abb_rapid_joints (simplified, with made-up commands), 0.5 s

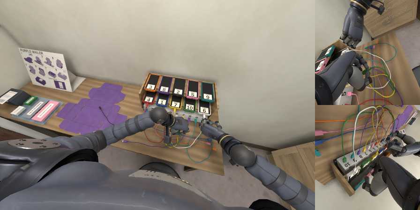R joints -2 62 -40 133 -4 -32 -49, 443 -199 165, 96 -12 -27, 0 91 -42, 5, tips 17 32 106, 18 62 107, 7 43 74, -10 40 66, -21 39 59. L joints 21 19 -53 118 38 -73 -5, 351 -53 114, -4 -7 -100, -35 93 -5, 2, tips 16 -34 107, 18 -56 109, 7 -45 63, -10 -43 57, -22 -41 51. Torso joints 790. Base. Head 14 55. Camera 121 17 691, 56 14 -82, 24 -97 0
T_ROB_R: MoveAbsJ [-2.4,62.0,-39.5,133.3,-3.8,-32.3,-48.8], v10, fine, tool0;
T_ROB_R: g_MoveTo 5.3;
T_ROB_R: Set_thumb [17.3,32.3,106.0];
T_ROB_R: Set_index [17.9,61.8,107.4];
T_ROB_R: Set_middle [6.6,43.4,73.9];
T_ROB_R: Set_ring [-9.9,40.2,66.2];
T_ROB_R: Set_little [-21.4,39.2,59.4];
T_ROB_L: MoveAbsJ [20.7,19.4,-53.2,118.2,37.7,-73.1,-4.7], v10, fine, tool0;
T_ROB_L: g_MoveTo 1.7;
T_ROB_L: Set_thumb [16.5,-34.0,106.7];
T_ROB_L: Set_index [18.5,-56.2,109.0];
T_ROB_L: Set_middle [6.7,-45.3,63.3];
T_ROB_L: Set_ring [-10.0,-42.7,56.6];
T_ROB_L: Set_little [-22.0,-41.3,51.5];
Set_torso [790.4];
Set_base [0.0,0.0,0.0];
Set_head [13.8,55.0];

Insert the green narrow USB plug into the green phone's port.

T_ROB_R: MoveAbsJ [-2.4,61.9,-39.5,133.4,-3.9,-32.4,-48.8], v10, fine, tool0;
T_ROB_R: g_MoveTo 5.4;
T_ROB_R: Set_thumb [17.2,32.2,106.1];
T_ROB_R: Set_index [18.1,62.0,107.3];
T_ROB_R: Set_middle [6.6,43.4,74.0];
T_ROB_R: Set_ring [-9.9,40.2,66.3];
T_ROB_R: Set_little [-21.3,39.1,60.1];
T_ROB_L: MoveAbsJ [37.2,9.7,-54.0,90.5,60.4,-72.4,-30.9], v300, fine, tool0;
T_ROB_L: g_MoveTo 0.2;
T_ROB_L: Set_thumb [20.5,-56.0,92.6];
T_ROB_L: Set_index [23.5,-35.3,93.4];
T_ROB_L: Set_middle [6.7,-45.3,63.2];
T_ROB_L: Set_ring [-10.3,-42.9,56.7];
T_ROB_L: Set_little [-21.7,-41.3,51.5];
Set_head [13.9,55.0];
